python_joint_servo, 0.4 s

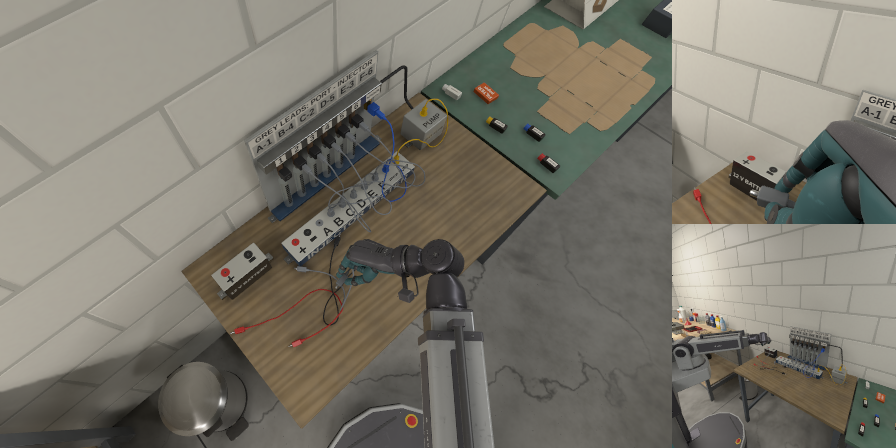R joints 31 92 19 58 -83 -50, 574 -103 1081, 3 52 -85, 89 37 26, 0, tips 15 40 122, 16 63 122, 7 32 70, -8 28 64, -17 31 56. Torso joints 696. Base. Camera 339 40 1949, 38 -20 -90, -50 -87 -2
arm.servo_j([0.547, 1.612, 0.019, 1.005, -1.442, -0.880])
arm.gripper.move(0.000)
arm.move_thumb(0.015, 0.040, 0.122)
arm.move_index(0.016, 0.063, 0.122)
arm.move_middle(0.007, 0.032, 0.070)
arm.move_ring(-0.008, 0.028, 0.064)
arm.move_little(-0.017, 0.031, 0.056)
torso.move(0.696)
base.move(0.000, 0.000, 0.000)

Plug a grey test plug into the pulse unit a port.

arm.servo_j([0.592, 1.818, 0.013, 1.053, -1.473, -0.885])
arm.move_thumb(0.018, 0.059, 0.113)
arm.move_index(0.019, 0.043, 0.116)
arm.move_middle(0.007, 0.032, 0.069)
arm.move_ring(-0.008, 0.028, 0.063)
arm.move_little(-0.016, 0.031, 0.057)
